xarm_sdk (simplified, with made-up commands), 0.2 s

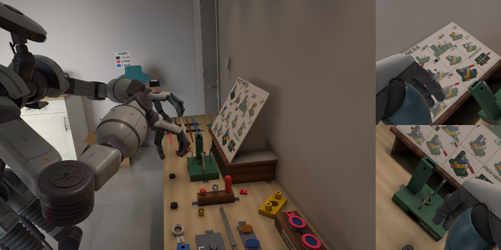R 633 -66 124, 0 0 -100, 97 22 0, 55, tips 21 20 153, 33 95 155, 9 95 155. L 665 197 206, 49 -22 -85, -76 38 -53, 49, tips 21 -21 153, 33 -90 155, 9 -91 154. Base. Camera 627 -1089 580, 7 95 -31, 99 -10 -6
right.set_servo_cartesian([633.2, -65.7, 124.2, -179.9, 0.2, 102.9])
right.set_gripper_position(392)
right.move_thumb(21.4, 19.8, 153.3)
right.move_index(33.4, 94.6, 154.7)
right.move_middle(9.0, 95.4, 154.5)
left.set_servo_cartesian([665.4, 197.1, 206.1, -147.7, 1.1, -116.0])
left.set_gripper_position(347)
left.move_thumb(21.2, -21.5, 153.4)
left.move_index(33.4, -90.1, 154.6)
left.move_middle(8.9, -90.7, 154.4)
base.move(0.0, 0.0, 0.0)

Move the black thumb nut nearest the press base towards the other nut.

right.set_servo_cartesian([627.9, -54.7, 90.2, -179.7, 0.3, 103.8])
right.set_gripper_position(391)
right.move_thumb(21.6, 20.7, 153.3)
right.move_index(33.4, 94.7, 154.7)
right.move_middle(9.6, 95.3, 154.5)
left.set_servo_cartesian([664.4, 210.5, 186.8, -149.5, -0.3, -126.5])
left.set_gripper_position(275)
left.move_thumb(21.2, -24.5, 153.4)
left.move_index(33.3, -91.1, 154.6)
left.move_middle(9.9, -90.7, 154.4)
base.move(0.0, -0.1, 0.0)
